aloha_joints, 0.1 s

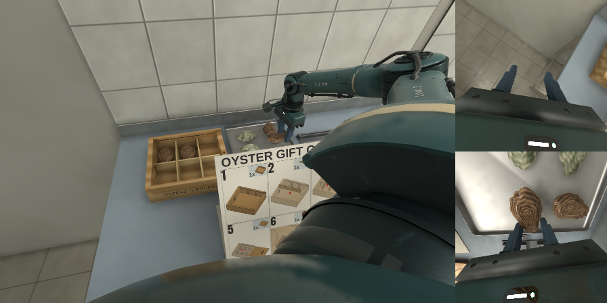R joints 73 78 -101 67 -82 64 -84, 389 -607 55, 0 0 -100, 95 -32 0, 36. L joints 92 62 -103 125 -127 62 64, 483 218 205, 57 -10 -82, -16 -99 1, 56. Torso joints 497. Base. Head -42 46. Camera 89 -54 576, 52 -47 -72, -67 -74 0
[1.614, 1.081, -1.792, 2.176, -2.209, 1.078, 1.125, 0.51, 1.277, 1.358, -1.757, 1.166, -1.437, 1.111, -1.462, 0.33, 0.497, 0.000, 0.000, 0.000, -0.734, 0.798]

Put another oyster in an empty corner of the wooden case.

[1.614, 1.081, -1.792, 2.175, -2.209, 1.077, 1.125, 0.51, 1.363, 1.388, -1.714, 1.292, -1.513, 1.227, -1.174, 0.00, 0.497, 0.000, 0.000, 0.000, -0.734, 0.798]
